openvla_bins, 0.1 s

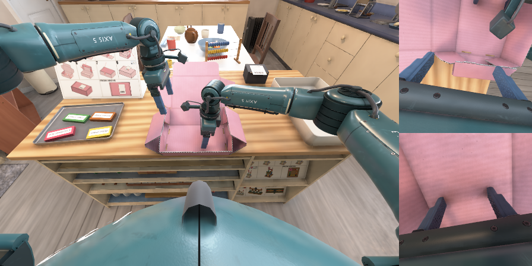R 17 17 600, -13 67 74, -1 -74 67, 76. L -118 -117 534, 12 68 72, -6 73 -68, 109. Base. Head 0 48. Camera 1273, 0 -67 -74

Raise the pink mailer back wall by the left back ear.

128 128 128 128 128 128 177 133 136 143 128 128 128 253 128 128 128 128 128
